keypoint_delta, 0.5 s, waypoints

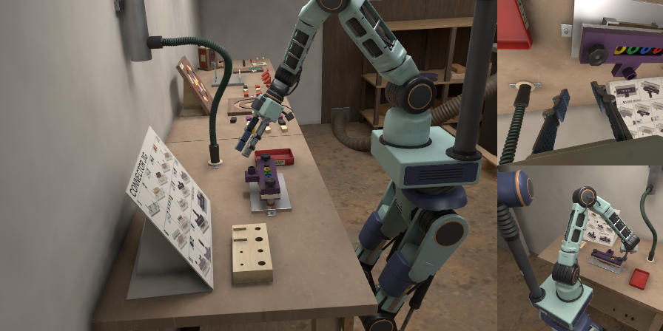R -41 526 1352, -55 80 -23, 37 -1 -93, 51. Base. Camera 1503, -2 40 92, 100 5 0

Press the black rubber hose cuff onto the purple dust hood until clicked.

R462584667430407494419409490 B500500500
